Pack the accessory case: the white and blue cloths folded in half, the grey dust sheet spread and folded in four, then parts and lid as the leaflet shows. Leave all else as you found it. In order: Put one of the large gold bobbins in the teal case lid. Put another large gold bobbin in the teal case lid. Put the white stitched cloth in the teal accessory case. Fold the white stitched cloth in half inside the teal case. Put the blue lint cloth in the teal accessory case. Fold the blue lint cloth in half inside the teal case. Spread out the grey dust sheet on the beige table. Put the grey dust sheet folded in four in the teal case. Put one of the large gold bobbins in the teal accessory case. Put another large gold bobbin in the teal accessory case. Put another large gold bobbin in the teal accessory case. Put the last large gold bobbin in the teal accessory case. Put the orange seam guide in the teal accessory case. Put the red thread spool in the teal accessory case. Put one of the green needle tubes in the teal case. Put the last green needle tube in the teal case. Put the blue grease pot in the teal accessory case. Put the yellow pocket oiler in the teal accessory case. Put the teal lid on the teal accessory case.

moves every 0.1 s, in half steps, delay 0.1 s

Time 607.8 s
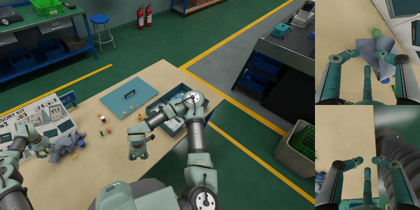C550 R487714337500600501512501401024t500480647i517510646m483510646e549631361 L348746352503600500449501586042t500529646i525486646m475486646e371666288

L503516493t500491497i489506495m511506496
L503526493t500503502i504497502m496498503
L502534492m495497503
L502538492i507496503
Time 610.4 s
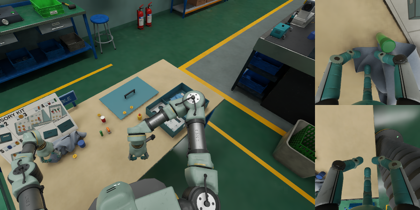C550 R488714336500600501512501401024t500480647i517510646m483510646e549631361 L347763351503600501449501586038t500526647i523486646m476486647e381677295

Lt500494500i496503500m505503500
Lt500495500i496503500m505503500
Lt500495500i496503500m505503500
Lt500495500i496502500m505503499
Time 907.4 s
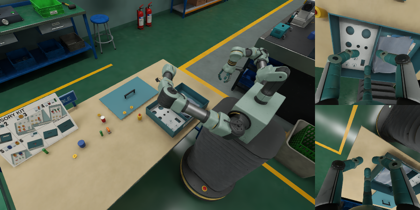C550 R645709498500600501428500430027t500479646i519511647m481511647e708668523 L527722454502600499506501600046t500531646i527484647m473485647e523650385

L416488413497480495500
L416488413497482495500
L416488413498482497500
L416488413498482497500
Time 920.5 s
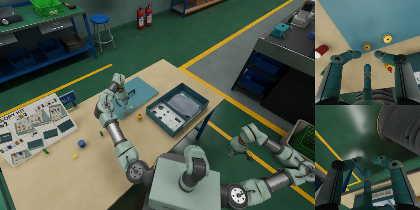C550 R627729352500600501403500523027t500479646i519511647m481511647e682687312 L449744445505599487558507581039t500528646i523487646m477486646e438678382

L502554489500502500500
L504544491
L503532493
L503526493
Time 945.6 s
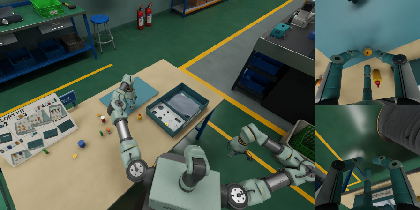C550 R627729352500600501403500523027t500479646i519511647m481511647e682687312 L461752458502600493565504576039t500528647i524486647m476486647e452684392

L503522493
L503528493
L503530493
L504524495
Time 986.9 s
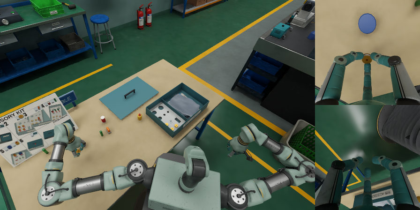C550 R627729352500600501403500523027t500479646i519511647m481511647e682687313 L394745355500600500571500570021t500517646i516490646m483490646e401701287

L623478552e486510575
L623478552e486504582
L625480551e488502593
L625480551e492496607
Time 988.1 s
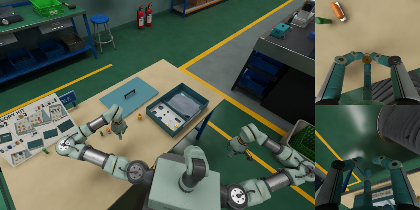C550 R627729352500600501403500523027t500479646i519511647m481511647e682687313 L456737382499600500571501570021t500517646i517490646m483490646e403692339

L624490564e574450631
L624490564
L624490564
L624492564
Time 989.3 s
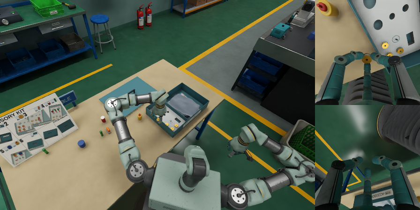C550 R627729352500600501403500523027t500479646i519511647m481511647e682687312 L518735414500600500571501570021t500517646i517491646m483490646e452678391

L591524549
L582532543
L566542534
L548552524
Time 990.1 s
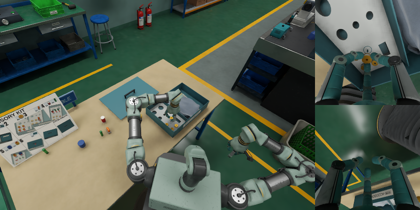C550 R627729352500600501403500523027t500479646i519511647m481511647e682687312 L541748426500600500571500570021t500517646i517491646m483490646e476686399

L499516498
L498510497
hold
hold
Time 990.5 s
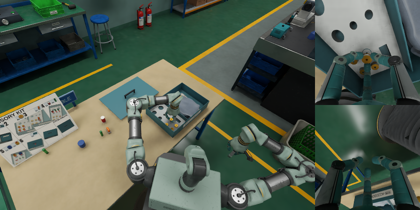C550 R627729352500600501403500523027t500479646i519511647m481511647e682687312 L542752426500600500571500570021t500517646i517490646m483490646e476688399

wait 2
L499498498
L499500498
L497502499
L497504499
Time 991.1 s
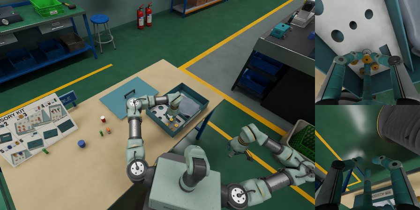C550 R627729352500600501403500523027t500479646i519511647m481511647e682687312 L542752426500600500571500570021t500517646i517490646m483490646e476689399

L497504499
L499504498
L499504498t500498499i496503498
L498506497
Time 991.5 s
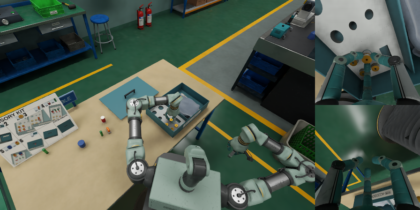C550 R627729352500600501403500523027t500479646i519511647m481511647e682687312 L541753426500600500571500570021t500517646i517490646m483490646e476689399

L498506497
L498506497
L499506498
L499508498
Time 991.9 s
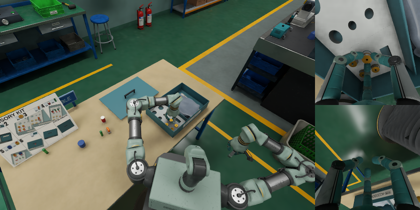C550 R627729352500600501403500523027t500479646i519511647m481511647e682687312 L541755426500600500571500570021t500517646i517491646m483490646e476690399

L499508498
L497508499
L497508499
L499506498
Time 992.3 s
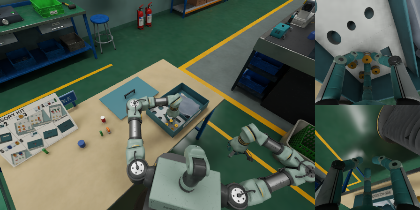C550 R627729352500600501403500523027t500479646i519511647m481511647e682687312 L542756426500600500571500570021t500517646i517491646m483490646e476691399

L498504497
hold
hold
hold
hold
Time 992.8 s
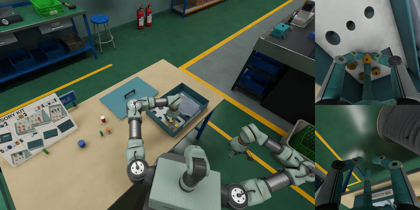C550 R627729352500600501403500523027t500479646i519511647m481511647e682687312 L541757426500600500571500570022t500518646i517491646m484490646e476692400

Lt500498499i498501499m502501499
Lt500499500i499500500m500500501
Lt500502500i501499500m499499500
Lt500503500i503498500m497498500
Lt500504500i503498500m496498500
hold
Lt500503500i502499500
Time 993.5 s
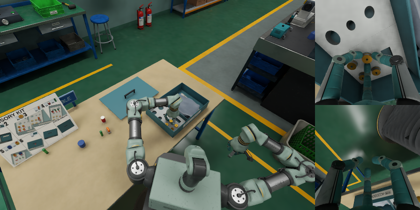C550 R627729352500600501403500523027t500479646i519511647m481511647e682687312 L541757426500600500571500570027t500521646i520489646m481489646e476692400

Li502499500m498499500
Li502499500
Li501500500m498499500
L497496499
hold
L497490499
L499480498t500501500i499500500m501501500
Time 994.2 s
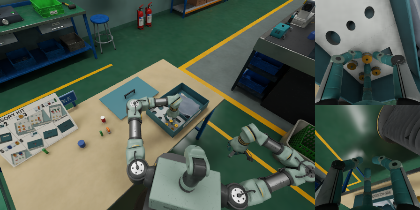C550 R627729352500600501403500523027t500479646i519511647m481511647e682687312 L541757426500600500571500570032t500523646i521489646m479487646e476692400

L499470498
L499464498
L499466498
L499470498i500499501m500500501
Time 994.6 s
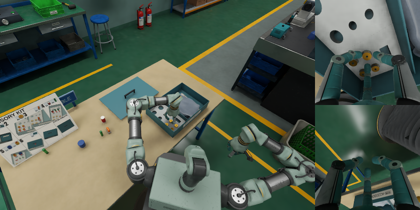C550 R627729352500600501403500523027t500479646i519511647m481511647e682687312 L541753426500600500571500570031t500524646i521489646m480488646e476689399

L499480498
L498488497
hold
hold
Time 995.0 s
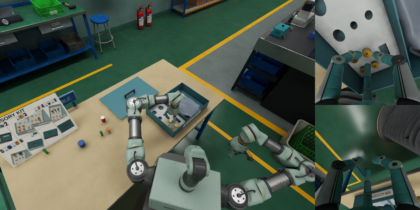C550 R627729352500600501403500523027t500479646i519511647m481511647e682687312 L542750426500600500571500570032t500524646i521488647m479488647e476687399

L497498499
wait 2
L496496498
L496492498500498500500
L493480497500492500500
L489468498500486500500
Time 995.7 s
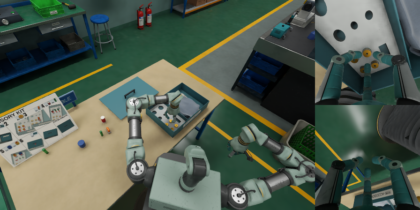C550 R627729352500600501403500523027t500479646i519511647m481511647e682687312 L541750426500600500571500570032t500524646i521488647m479488647e476687399

L480450498500476500500
L471440495500468500500t500505501i504498500m496498500
L457442489500462500500
L443450482500460500500
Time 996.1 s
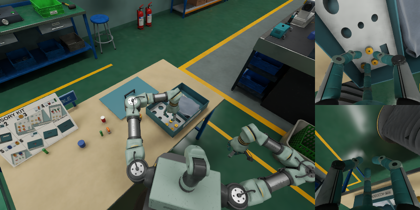C550 R627729352500600501403500523027t500479646i519511647m481511647e682687312 L539743426500600500562500578034t500525646i522487647m479488647e474683398

L430464476500458500500t500502500
L421472472500456500500
L416480468500456500500
L412482466500456500500
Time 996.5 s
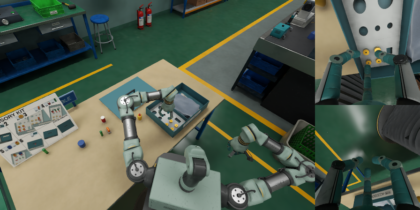C550 R627729352500600501403500523027t500479646i519511647m481511647e682687312 L529736423500600501542499591041t500529647i525486647m476486647e463680395

L412484466500458500500
L410486467500458500500
L409488468497456499500
L405492470497456499500
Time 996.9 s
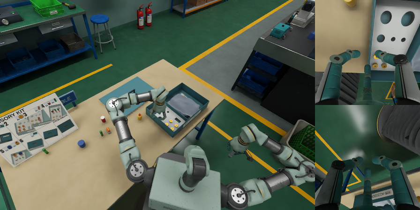C550 R627729352500600501403500523027t500479646i519511647m481511647e682687312 L514734418500600501518499598041t500529647i525486647m476486647e449680390

L403496471498456501500
L402500473500458500500
L400502474500458500500
L398504475500456500500
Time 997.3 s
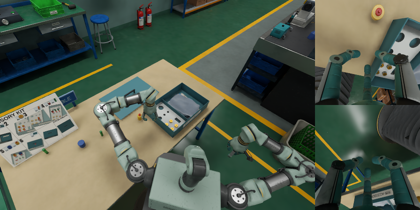C550 R627729352500600501403500523027t500479646i519511647m481511647e682687312 L498733414500600500492500600041t500529647i525486647m475486647e435682382

L398504475498456501500
L398504475498456501500
L398504475498458501500
L398504475500458500500
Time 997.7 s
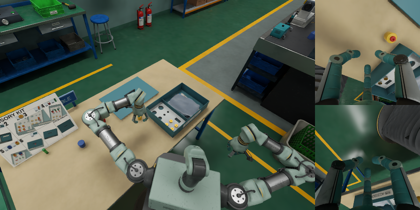C550 R627729352500600501403500523027t500479646i519511647m481511647e682687312 L481734410501600500467500595041t500529647i525486647m475486647e423685371

L398504475501458502500
L400502474501456502500
L400502474501456502500
L400502474500456500500
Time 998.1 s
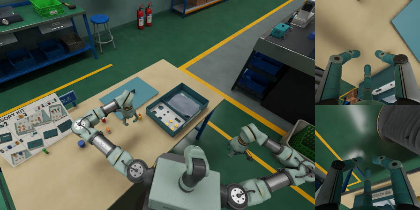C550 R627729352500600501403500523027t500479646i519511647m481511647e682687312 L464735406500600500445500584041t500529647i525486647m475486647e413688358

L401504475500458500500
L402506477500458500500
L409512480498462501500
L417518484498464501500
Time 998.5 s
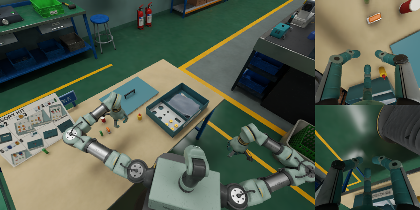C550 R627729352500600501403500523027t500479646i519511647m481511647e682687312 L447736403501600500426500567041t500529647i525486647m475486647e406691346

L427526490498468501500
L435532494501472502500
L438534497501474502500
L443534496501476502500
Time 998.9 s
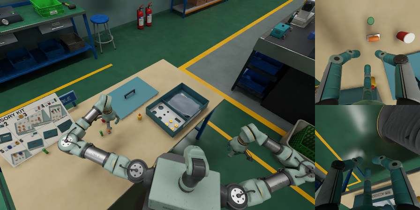C550 R627729352500600501403500523027t500479646i519511647m481511647e682687312 L433741401500600500414501552041t500529647i525486647m475486647e403693339

L453528497500480500500
L463522498500484500500
L477512498
L487506499
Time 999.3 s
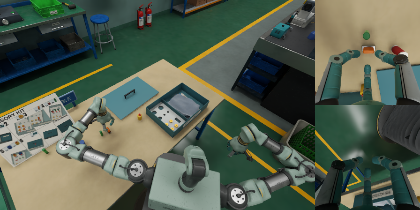C550 R627729352500600501403500523027t500479646i519511647m481511647e682687312 L425746401500600500409501541041t500529647i525486647m475486647e402695335

hold
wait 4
L503496498
hold
L505496497
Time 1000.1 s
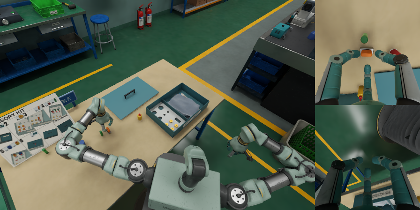C550 R627729352500600501403500523027t500479646i519511647m481511647e682687312 L423747401500600500408500539041t500529647i525486647m475486647e402695335

hold
hold
hold
L501500497
L502504499
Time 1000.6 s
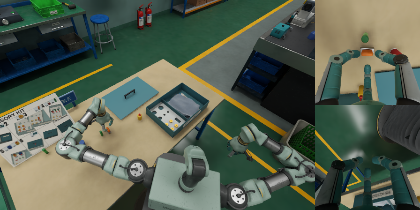C550 R627729352500600501403500523027t500479646i519511647m481511647e682687312 L424747401500600500408500539041t500529647i525486647m475486647e402695335

L503514498
L505524497
L505528497
L505528497
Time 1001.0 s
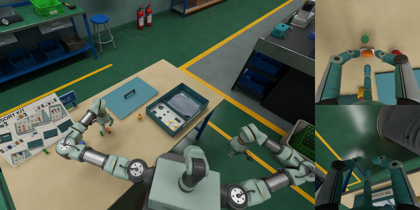C550 R627729352500600501403500523027t500479646i519511647m481511647e682687312 L424750401500600500408500539041t500529647i525486647m475486647e402695335

L503524498
L502522499
L501518497
L501514497
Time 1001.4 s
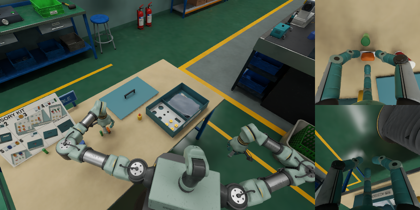C550 R627729352500600501403500523027t500479646i519511647m481511647e682687312 L424755401500600500408500539041t500529647i525486647m475486647e402696335

L501510497
L502506499
hold
hold
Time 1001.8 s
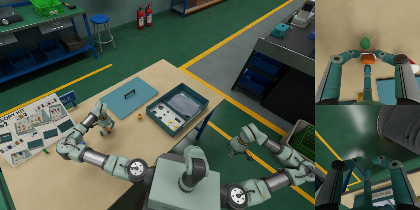C550 R627729352500600501403500523027t500479646i519511647m481511647e682687312 L424757401500600500408500539041t500529647i525486647m475486647e402696335

hold
Lt500495500i496503500m505502500
Lt500494500i495503500m505503500
Lt500494500i495503500m505503500
Lt500494500i495503500m505503500
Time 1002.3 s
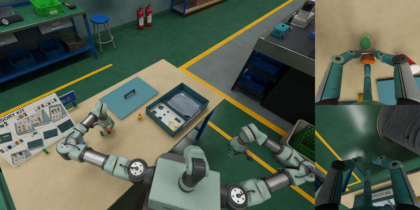C550 R627729352500600501403500523027t500479646i519511647m481511647e682687312 L424757401500600500408500539034t500525647i522487647m479487647e402696335

Lt500494500i495503500m505503500
Lt500494500i495503500m505503500
Lt500494500i495503500m505503500
Lt500499499i494503499m501501499
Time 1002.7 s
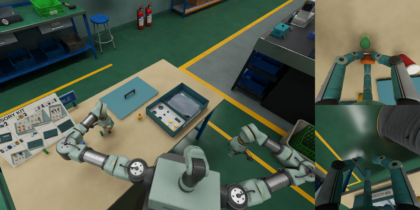C550 R627729352500600501403500523027t500479646i519511647m481511647e682687312 L424757401500600500408500539021t500518647i517491647m484491647e402696335

Li494503499
Lt500501499i494503499
Li494502499
Lt500497499i496501497m506503497
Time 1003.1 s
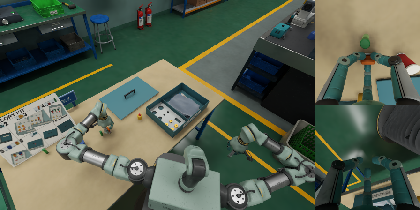C550 R627729352500600501403500523027t500479646i519511647m481511647e682687312 L424757401500600500408500539018t500517646i512494647m483491647e402696335

Lt500493497i492503495m511505495
Li492503495m511506495
L501496497
Lt500497499
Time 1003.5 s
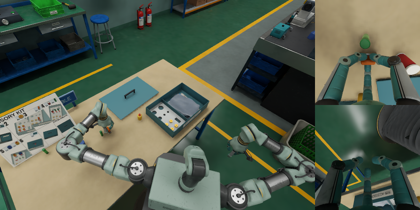C550 R627729352500600501403500523027t500479646i519511647m481511647e682687312 L424757401500600500408500539013t500514645i510497645m483491647e402696335

hold
Li494500498
hold
Li494499498
hold
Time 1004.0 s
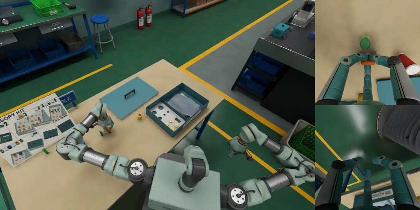C550 R627729352500600501403500523027t500479646i519511647m481511647e682687312 L424757401500600500408500539012t500514645i509498645m483491647e402696335

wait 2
L501492497
L501484497
L502476499
L502470499500502500500
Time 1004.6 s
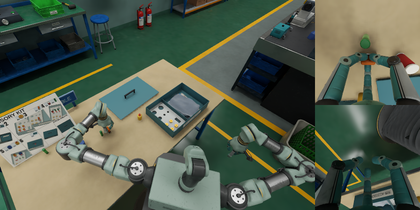C550 R627729352500600501403500523027t500479646i519511647m481511647e682687312 L424756401500600500408500539012t500514645i509498645m483491647e402696334

L507462503500508500500i494498498
L513454506500518500500
L523448509500528500500
L528442511501536502500
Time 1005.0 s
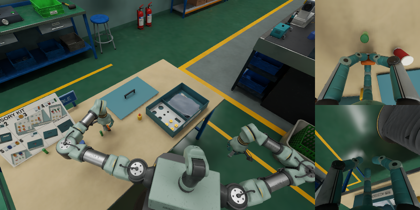C550 R627729352500600501403500523027t500479646i519511647m481511647e682687312 L425750402500600500410500544012t500513645i509497645m483491647e402695335

L535442513500542500500
L544446513500544500500
L554454513500544500500
L566462510500544500500
